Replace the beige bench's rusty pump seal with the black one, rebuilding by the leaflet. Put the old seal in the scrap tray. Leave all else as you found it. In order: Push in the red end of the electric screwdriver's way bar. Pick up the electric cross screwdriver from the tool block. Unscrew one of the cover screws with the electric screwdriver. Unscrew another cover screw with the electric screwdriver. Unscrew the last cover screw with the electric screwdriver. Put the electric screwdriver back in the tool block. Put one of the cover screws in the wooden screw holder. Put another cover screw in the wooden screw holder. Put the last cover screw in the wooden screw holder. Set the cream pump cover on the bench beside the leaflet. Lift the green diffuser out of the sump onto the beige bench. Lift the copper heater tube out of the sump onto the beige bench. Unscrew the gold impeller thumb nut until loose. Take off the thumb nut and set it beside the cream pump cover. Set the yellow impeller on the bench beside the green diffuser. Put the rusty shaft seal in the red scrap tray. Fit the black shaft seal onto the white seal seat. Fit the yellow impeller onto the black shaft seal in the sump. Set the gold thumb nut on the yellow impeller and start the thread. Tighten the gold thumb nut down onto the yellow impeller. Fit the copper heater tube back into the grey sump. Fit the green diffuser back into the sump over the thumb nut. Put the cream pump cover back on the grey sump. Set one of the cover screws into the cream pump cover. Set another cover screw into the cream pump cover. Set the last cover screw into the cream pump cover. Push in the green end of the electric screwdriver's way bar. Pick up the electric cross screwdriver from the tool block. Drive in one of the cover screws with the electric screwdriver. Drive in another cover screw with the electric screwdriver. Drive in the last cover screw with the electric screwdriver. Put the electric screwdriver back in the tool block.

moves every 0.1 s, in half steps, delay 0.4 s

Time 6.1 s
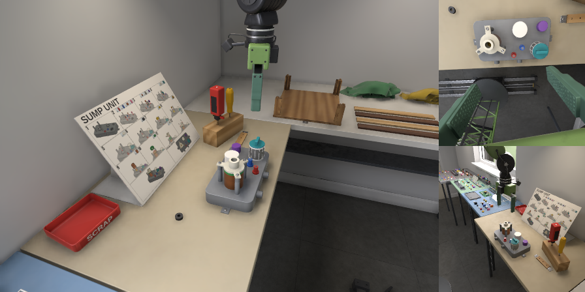C532 R522565413500600500511500599104e575416357

R500500500
hold
hold
hold
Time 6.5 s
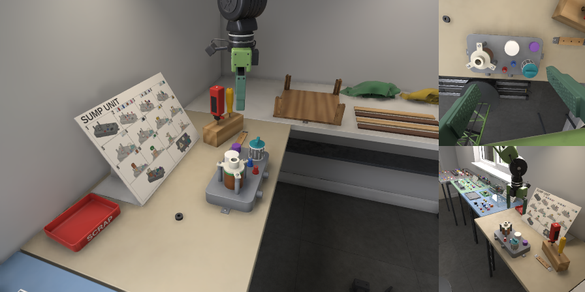C532 R513569422500600500502500600104e569422364

hold
hold
R502504517500488500500
R505508539502472501500
R508512567505456504500
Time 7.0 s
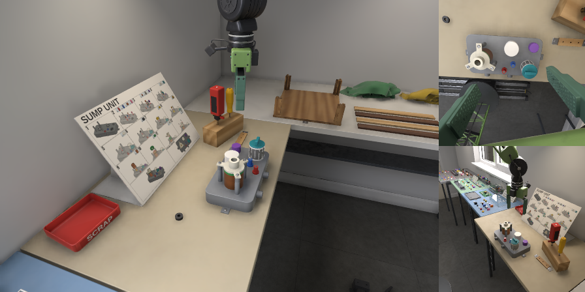C532 R513569422500600500502500600104e569422364

R511514584506444505500
R512518593506438505500
R511520597508436503500
R513518594509438505500
